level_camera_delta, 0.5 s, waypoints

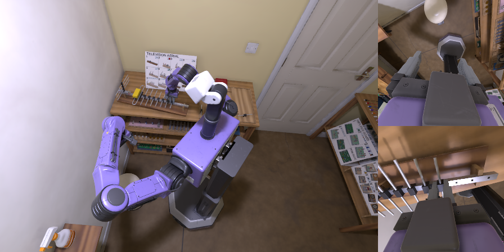R -66 1149 995, 0 100 0, 98 0 -21, 15. L -284 910 459, 0 100 0, 60 0 80, 94. Base. Camera 1233, 5 83 55, 100 -6 0

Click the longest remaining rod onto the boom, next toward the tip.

R500509500500500500485 L499500501500500500500 B500500500
